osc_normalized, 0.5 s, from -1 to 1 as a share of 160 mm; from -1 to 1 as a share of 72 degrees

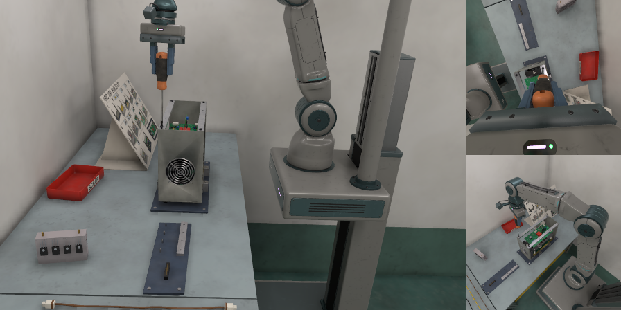R 521 92 409, 1 11 -99, 98 -19 -1, 31. Base. Camera 388 1250 639, -6 -92 -38, -100 4 6

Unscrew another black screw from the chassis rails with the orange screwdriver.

[0.007, 0.090, 0.004, -0.072, 0.007, -0.001, 0.61, 0.000, 0.000, 0.000]
